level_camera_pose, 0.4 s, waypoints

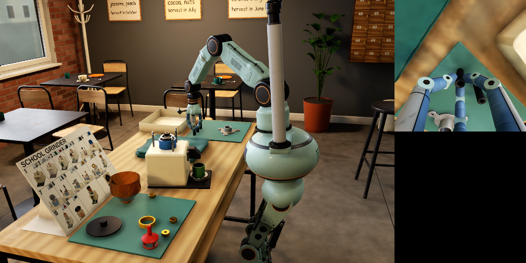R -40 684 2041, 1 100 0, 8 0 100, 11, tips 0 -15 146, 12 7 146, -11 6 146. Base. Camera 738, -1 33 94, 100 3 0
R490671760501600500508500600011t500500500i500500500m500500500 B500500500

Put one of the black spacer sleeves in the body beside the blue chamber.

R490668760501600500508500600000t500514492i481489488m519489488
